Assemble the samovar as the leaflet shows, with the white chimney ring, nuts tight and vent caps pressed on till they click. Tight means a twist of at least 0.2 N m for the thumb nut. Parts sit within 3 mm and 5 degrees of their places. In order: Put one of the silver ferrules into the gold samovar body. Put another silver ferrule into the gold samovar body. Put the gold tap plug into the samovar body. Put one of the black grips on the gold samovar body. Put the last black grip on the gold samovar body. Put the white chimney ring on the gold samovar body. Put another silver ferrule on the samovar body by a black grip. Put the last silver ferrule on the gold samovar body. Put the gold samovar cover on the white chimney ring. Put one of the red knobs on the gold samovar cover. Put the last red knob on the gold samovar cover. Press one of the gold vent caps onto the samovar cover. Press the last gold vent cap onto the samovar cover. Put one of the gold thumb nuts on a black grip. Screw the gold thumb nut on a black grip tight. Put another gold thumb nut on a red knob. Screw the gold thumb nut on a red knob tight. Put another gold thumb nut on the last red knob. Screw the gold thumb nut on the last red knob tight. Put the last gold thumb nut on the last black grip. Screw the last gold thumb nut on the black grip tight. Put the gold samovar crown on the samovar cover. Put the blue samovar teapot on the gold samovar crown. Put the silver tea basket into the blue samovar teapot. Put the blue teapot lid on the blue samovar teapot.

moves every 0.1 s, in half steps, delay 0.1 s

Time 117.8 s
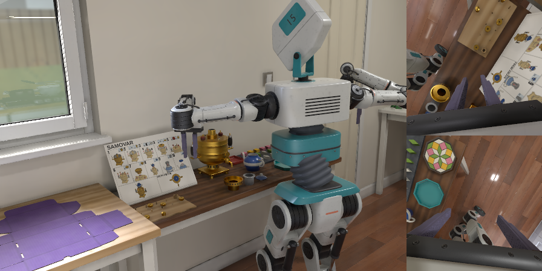C514 R675611717500600500580500439128e736577689 L478637670500600500403500526036e476572597

L455532414500498500500e547558426
L457530414e551548434
L456530412498498502500e552536440
L456532410e551528448
L454530412498498500500e549522452
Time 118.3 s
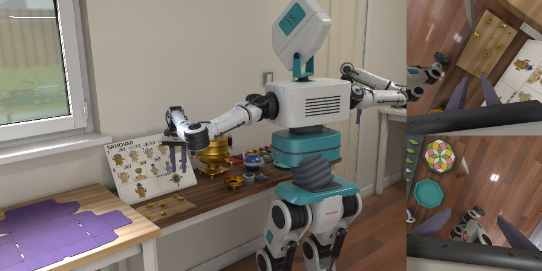C514 R675611717500600500580500439128e736577689 L464646643500600501403500525036e493588574

L455532414e545516461
L457534414e540510468
L459540417498498502500e538512472
L460548423
L471550442
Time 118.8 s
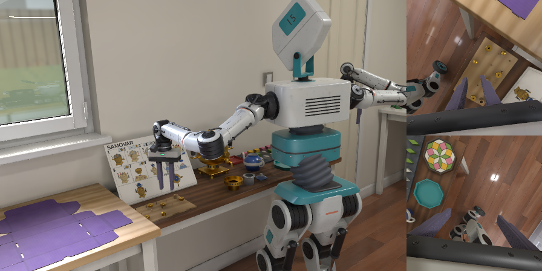C514 R675611717500600500580501439128e736577689 L452657619500600500403500523036e504591565

L485548468
L494534489
L498516498
hold
L500500502500498500500
